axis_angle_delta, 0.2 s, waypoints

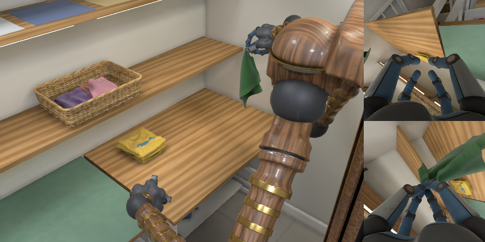R 672 -454 553, 80 -15 -59, 0 97 -24, 0, tips 0 -6 179, 12 -3 180, -2 13 181, -10 1 179. L 565 304 211, 52 -60 -61, -26 57 -78, 37, tips 0 29 179, 29 0 179, 0 -28 179, -29 0 179. Base. Camera -220 910 1196, 59 -59 -55, -72 -70 -3

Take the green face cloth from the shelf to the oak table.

right position: 0.6 -0.1 -0.3; rotation: 0.41 0.91 -0.05 0.2; thumb: 0.0 3.2 -2.5; index: -4.7 0.4 -4.0; middle: 0.2 -4.8 -4.1; ring: 4.4 -0.2 -3.7
left position: 0.4 -0.1 -0.3; rotation: 0.23 0.96 -0.19 0.4; gripper: 3.8; thumb: 0.0 0.0 0.0; index: 0.1 0.0 0.0; middle: 0.0 0.0 0.0; ring: 0.0 0.0 0.0
base: 0.2 0.0 0.0
